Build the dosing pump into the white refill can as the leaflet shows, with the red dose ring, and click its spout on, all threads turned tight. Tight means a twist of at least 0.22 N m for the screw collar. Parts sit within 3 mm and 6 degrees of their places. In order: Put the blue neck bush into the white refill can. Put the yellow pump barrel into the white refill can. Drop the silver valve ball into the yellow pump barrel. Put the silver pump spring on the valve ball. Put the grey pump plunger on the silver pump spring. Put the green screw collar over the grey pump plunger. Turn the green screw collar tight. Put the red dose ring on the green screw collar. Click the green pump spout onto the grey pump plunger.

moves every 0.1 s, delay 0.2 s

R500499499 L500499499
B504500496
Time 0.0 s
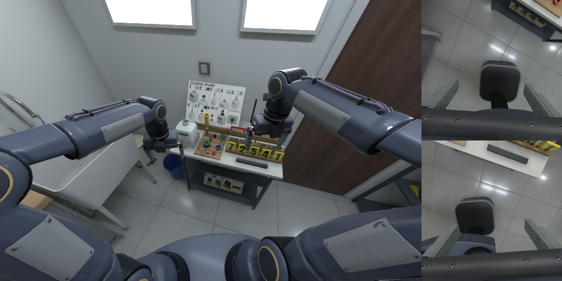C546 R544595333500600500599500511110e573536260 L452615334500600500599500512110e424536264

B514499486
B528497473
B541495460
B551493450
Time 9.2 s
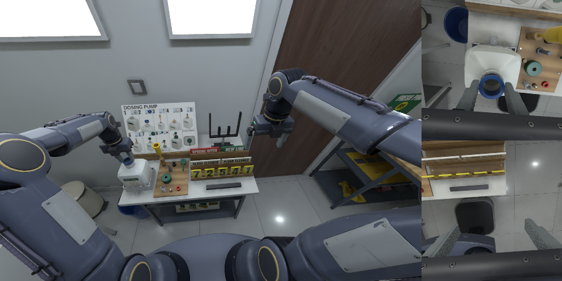C546 R544595332500600500599500511110e573536259 L396637347500600500599500512043e410547277

L500503499
L500503499
L500504499
L500503499501500500510
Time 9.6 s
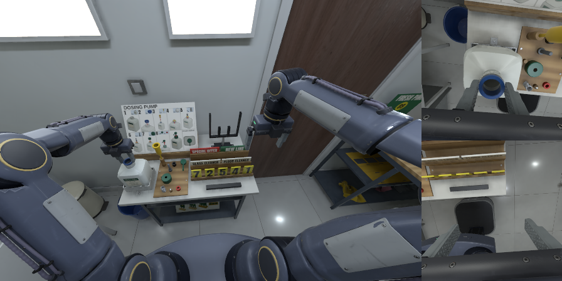C546 R544595332500600500599500511110e573536259 L396639347500600500599500512043e410547277

hold
L501499499500500500500
L501499499
hold
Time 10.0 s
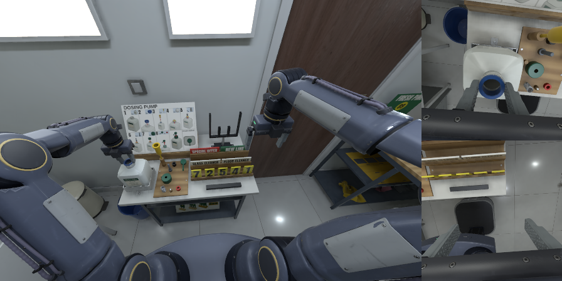C546 R544595332500600500599500511110e573536259 L396640347500600500599500512043e410547278

hold
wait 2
L502488501
L505477505500500500503
L514475515
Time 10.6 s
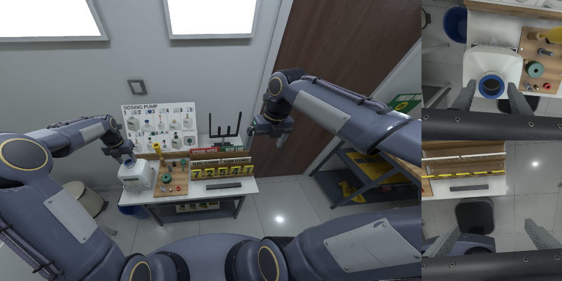C546 R544595332500600500599500511110e573536259 L396639347500600500599500512053e410547277

L522481524
L530489532
L534495536
L537501537
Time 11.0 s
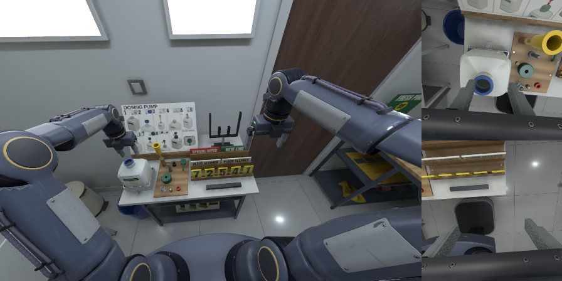C546 R544595332500600500599500511110e573536260 L402630355500600500599500512056e413548283

L537504535
L531505529
L523504521
L513502511
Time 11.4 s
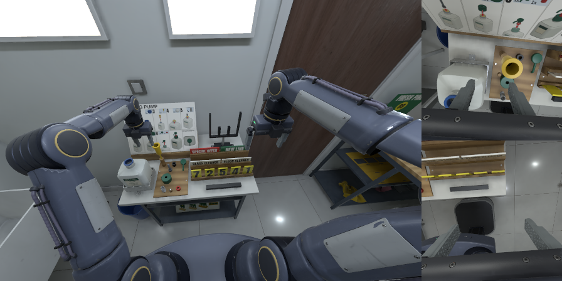C546 R544595332500600500599500511110e573536259 L417631370500600500599500512056e420555295

hold
hold
hold
hold
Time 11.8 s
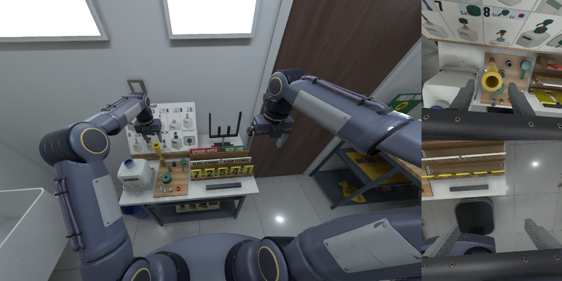C546 R544595332500600500599500511110e573536259 L422632375500600500599500512056e422557298

L501510498
L501520497
L501520497
L500512498
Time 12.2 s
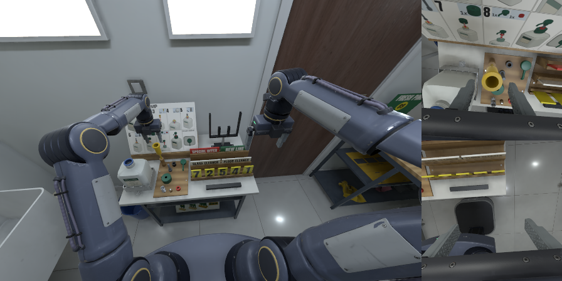C546 R544595332500600500599500511110e573536259 L422635374500600500599500512056e422558298

L500505498
hold
hold
L500499499500500500476
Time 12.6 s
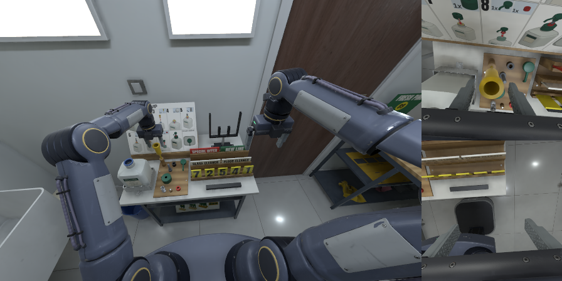C546 R544595332500600500599500511110e573536259 L422640374500600500599500512056e421558299

hold
hold
hold
hold
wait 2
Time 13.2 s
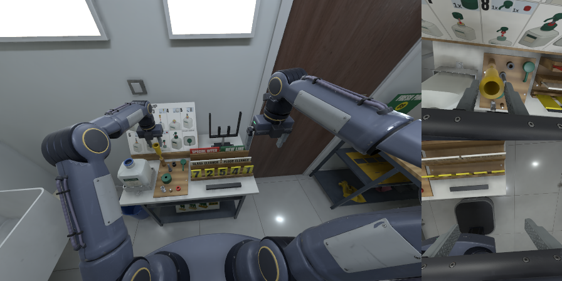C546 R544595332500600500599500511110e573536259 L422640374500600500599500512039e421558299

hold
L500483499501500500490
L500465499
L500450499500500500500
L499446499
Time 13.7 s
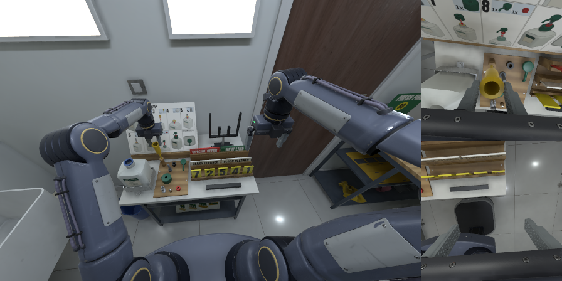C546 R544595332500600500599500511110e573536259 L422633374500600501599500512039e422556297

L496443499
L491444498
L480447498
L470454497
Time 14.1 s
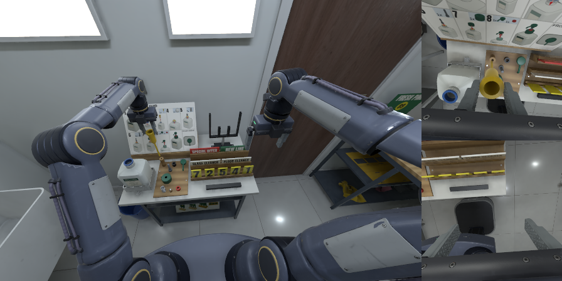C546 R544595332500600500599500511110e573536259 L420609374500600500599500512039e423554295

L459461493
L456469486
L461474473
L470477460
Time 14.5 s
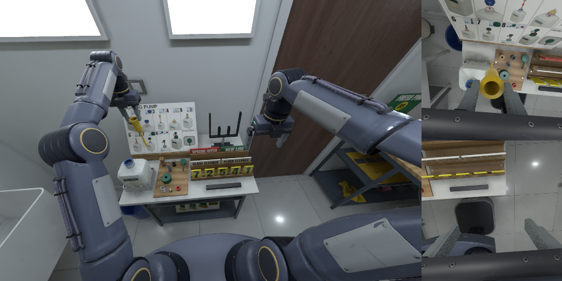C546 R544595332500600500599500511110e573536259 L405593371500600500599500512039e420558298

L483485452
L491494452
L496510463
L498526477
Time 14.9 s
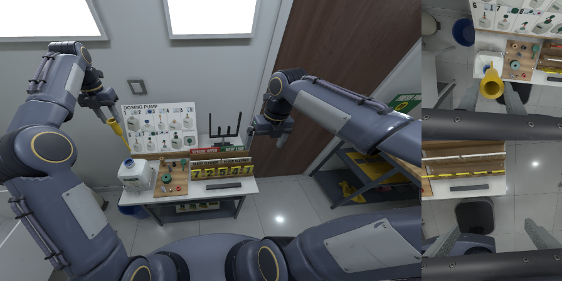C546 R544595332500600500599500511110e573536259 L396586353500600500599500512039e415546279

L499542489
L499552496
L500555499
L500554499
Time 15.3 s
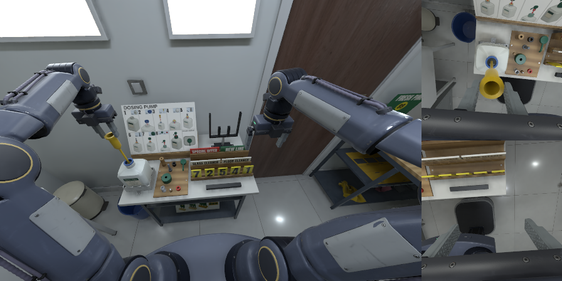C546 R544595333500600500599500511110e573536260 L396602347500600500599500512039e413542271

L501544498
L501531498
L500515499
hold
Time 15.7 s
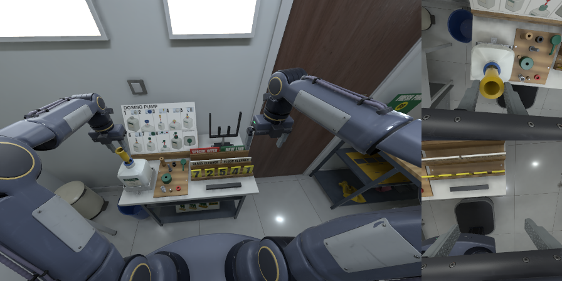C546 R544595332500600500599500511110e573536259 L396622347500600500599500512039e412544272

hold
L501499499
hold
L501500499
L501501500
L501503500
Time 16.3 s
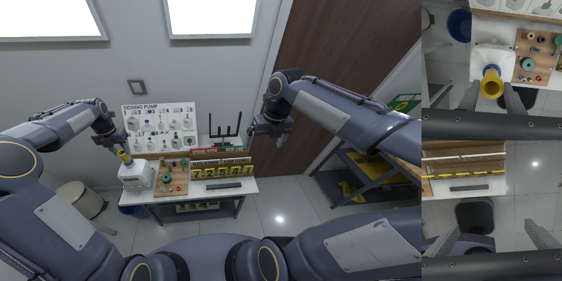C546 R544595332500600500599500511110e573536259 L396623347500600500599500512039e412544273

L500504499
L500505498
L500505499
L500505499
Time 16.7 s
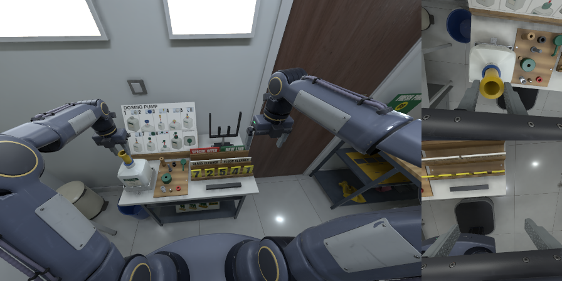C546 R544595332500600500599500511110e573536259 L396625347500600500599500512039e412544273

L500504499
L500504499e496502500
L501505499
L500505498
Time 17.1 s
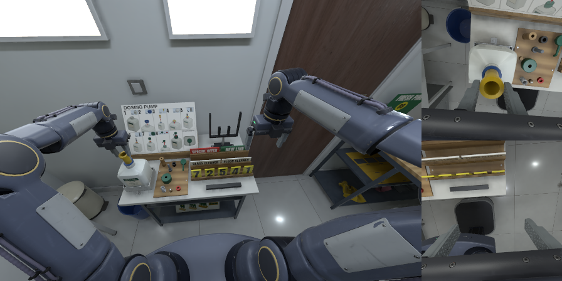C546 R544595332500600500599500511110e573536259 L396627347500600500599500512039e411545274

L500504499
L500504499
L501505499
L501505498
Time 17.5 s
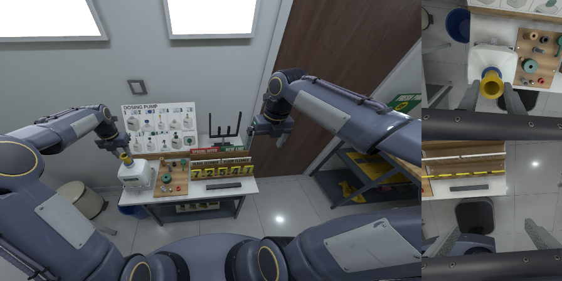C546 R544595332500600500599500511110e573536259 L396629347500600500599500512039e410545274

L500505499
L500504499
L500504499
L500504499
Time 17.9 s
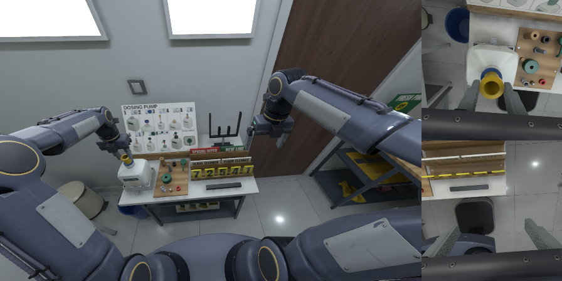C546 R544595332500600500599500511110e573536259 L396632347500600500599500512039e410546275

L500505499
L500505499
L501505498
L501504498
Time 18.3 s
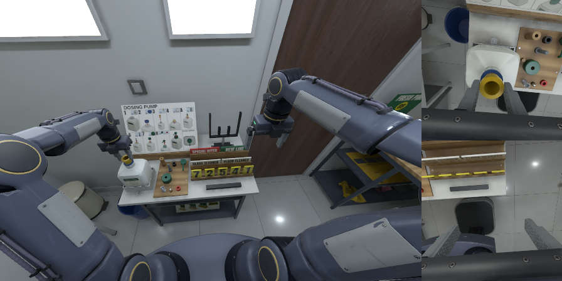C546 R544595332500600500599500511110e573536259 L396634347500600500599500512039e410546276

L500504499
L500505500
L501505499
L501504499
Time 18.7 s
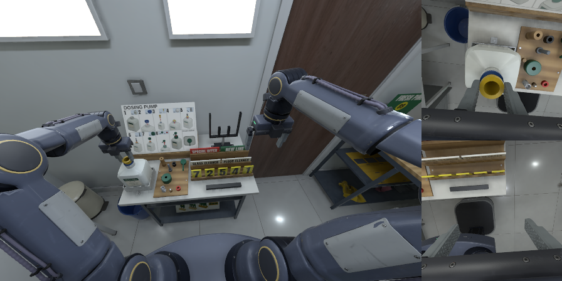C546 R544595332500600500599500511110e573536259 L396636347500600500599500512039e410547276

L500504499500500500513
hold
hold
hold
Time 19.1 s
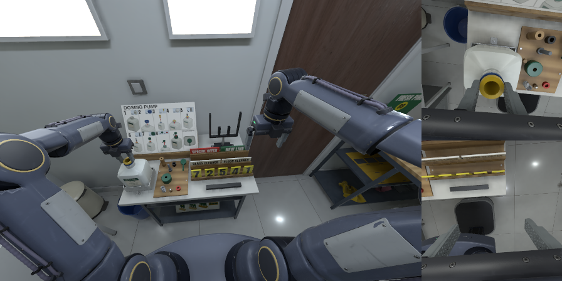C546 R544595332500600500599500511110e573536259 L396638347500600500599500512039e409547277

hold
hold
hold
hold
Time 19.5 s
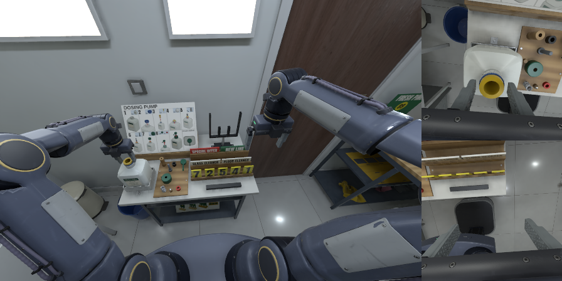C546 R544595332500600500599500511110e573536259 L396638347500600500599500512052e409547277

L503488498501505500500
L508477495501511500473
L520478489500517500500
L533489484500521500500
L542503482500524500500
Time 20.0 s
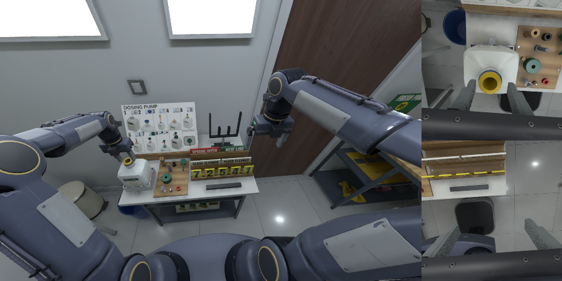C546 R544595332500600500599500511110e573536259 L398632346500600501600500501052e411544272

L547515481500527500500
L546525483499528500500
L544531485500529500500
L542536487500528500500
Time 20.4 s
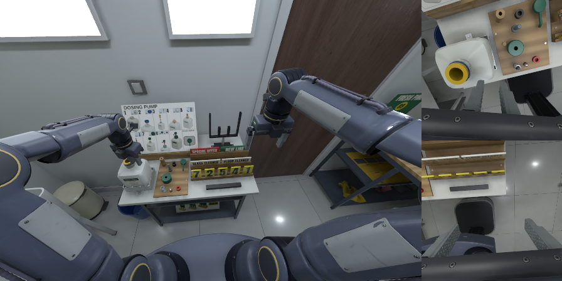C546 R544595332500600500599500511110e573536260 L416635339500600501594500465025e413542269

L540538488500527499500
L537542489500527499500
L533543490500526500500
L523539492500524500500
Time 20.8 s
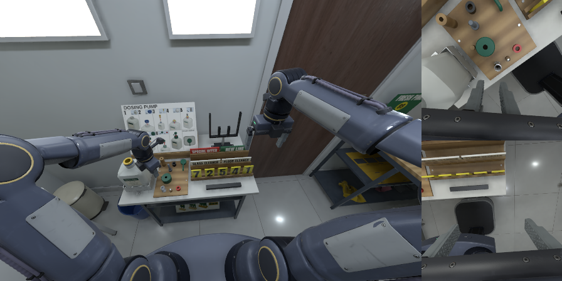C546 R544595333500600500599500511110e573536260 L433651334500600500572500431025e415545277

L514531495500520500500
L505518498500512499500
hold
hold
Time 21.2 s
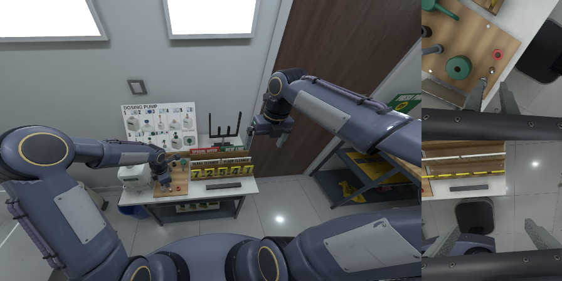C546 R544595332500600500599500511110e573536259 L442667331500600500546500411025e416550286

hold
L500511499
L499524499501500501500
L500530499
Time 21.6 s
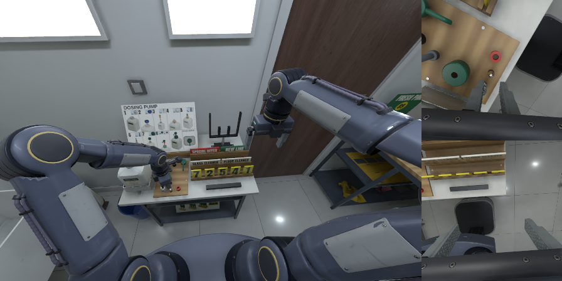C546 R544595332500600500599500511110e573536260 L442667332501600500545500411025e416551288

L500526499
L500519499
L499512499
L500505499500500501500
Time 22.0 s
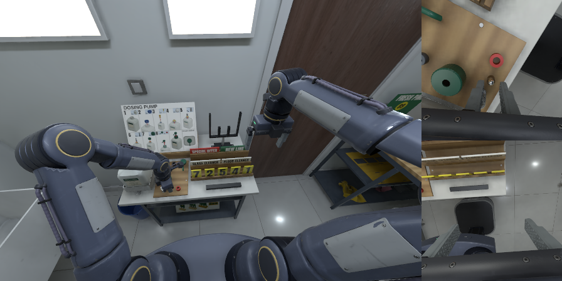C546 R544595332500600500599500511110e573536259 L442679331500600500545500411025e418556295

L500501499
hold
L499499499500500500482
hold
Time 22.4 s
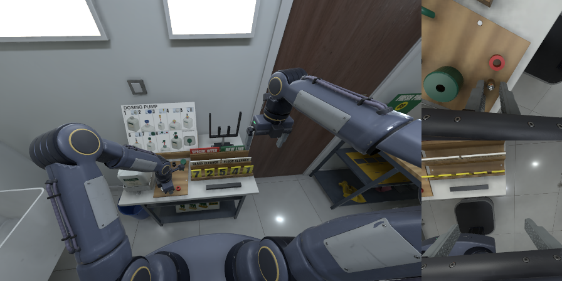C546 R544595332500600500599500511110e573536259 L442681331499600500545501410025e419557296

hold
hold
hold
hold
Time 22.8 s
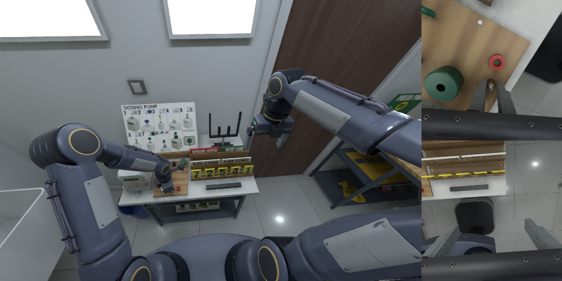C546 R544595332500600500599500511110e573536259 L442681332499600500545501410011e419557296

L501500499500499500496
L501500499500499500504
hold
hold
hold
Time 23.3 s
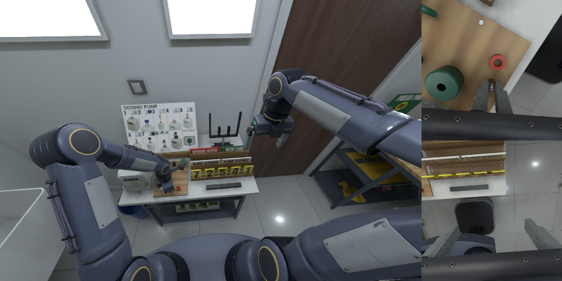C546 R544595332500600500599500511110e573536259 L442681332499600500545501411010e419557296

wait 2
L497487500
L493473502
L485460505
L479452507
L475449508500500499500
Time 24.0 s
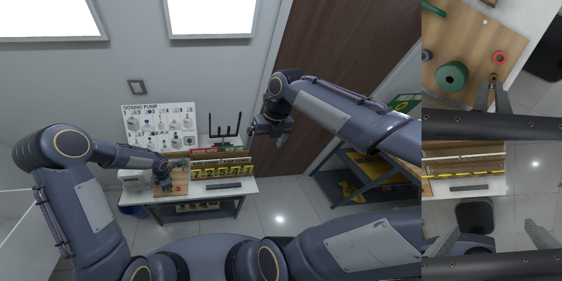C546 R544595332500600500599500511110e573536259 L438671333499600500545501411010e415552289

L473449509
L470449510
L469451511
L465455512
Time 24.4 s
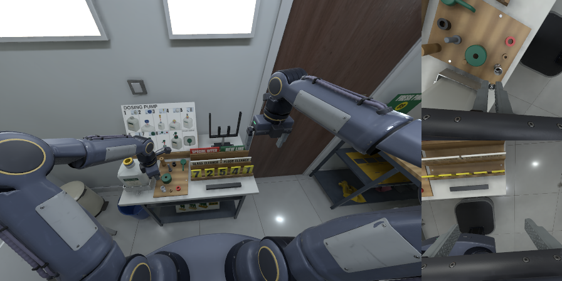C546 R544595332500600500599500511110e573536260 L427650337500600500545500411010e411546275

L461460513
L455469514
L451479515500500500500
L455494513
